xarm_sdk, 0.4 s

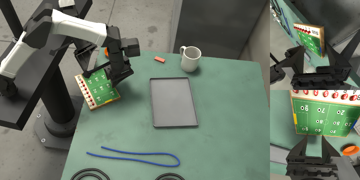R 455 -149 850, 5 6 -100, -66 75 1, 47. L 314 -101 844, 59 -47 -65, -39 54 -75, 75. Camera 704 -764 1714, -13 57 -81, 97 23 1
right.set_servo_cartesian([455.2, -149.4, 849.7, 179.2, 4.5, -138.8])
right.set_gripper_position(530)
left.set_servo_cartesian([314.2, -101.4, 844.3, -131.1, 7.6, -135.2])
left.set_gripper_position(850)

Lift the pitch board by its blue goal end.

right.set_servo_cartesian([468.5, -232.0, 849.9, 179.0, 1.9, -139.0])
right.set_gripper_position(363)
left.set_servo_cartesian([318.5, -111.0, 820.8, -131.1, 7.3, -135.8])
